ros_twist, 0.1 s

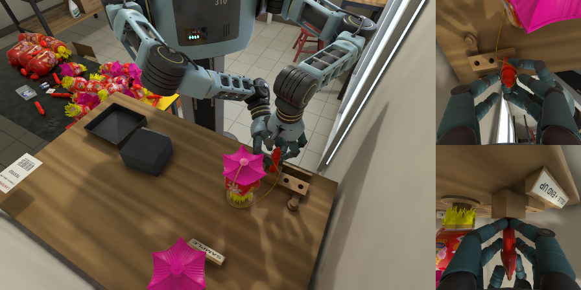R 488 95 874, 89 -3 -45, 4 100 0, 1, tips 19 -8 130, 19 9 130, -19 15 131, -19 -14 130. L 485 111 930, -6 9 -99, -82 -58 -1, 31, tips 19 23 131, 19 -24 131, -19 -24 131, -19 23 131. Base. Camera 849 -162 1465, -61 15 -78, 26 97 -1

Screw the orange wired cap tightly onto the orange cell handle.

right_twist: {linear: {x: 0.000, y: 0.000, z: 0.000}, angular: {x: 0.00, y: 0.00, z: 0.00}}
right_gripper: {position: 0.000}
right_thumb: {thumb_x: 0.000, thumb_y: 0.000, thumb_z: 0.000}
right_index: {index_x: 0.000, index_y: 0.000, index_z: 0.000}
right_middle: {middle_x: 0.000, middle_y: 0.000, middle_z: 0.000}
right_ring: {ring_x: 0.000, ring_y: 0.000, ring_z: 0.000}
left_twist: {linear: {x: -0.007, y: 0.003, z: -0.005}, angular: {x: 0.00, y: 0.00, z: 0.00}}
left_gripper: {position: 0.031}
left_thumb: {thumb_x: 0.000, thumb_y: 0.000, thumb_z: 0.000}
left_index: {index_x: 0.000, index_y: 0.000, index_z: 0.000}
left_middle: {middle_x: 0.000, middle_y: 0.000, middle_z: 0.000}
left_ring: {ring_x: 0.000, ring_y: 0.000, ring_z: 0.000}
cmd_vel: {linear: {x: 0.000, y: 0.000}, angular: {z: 0.00}}
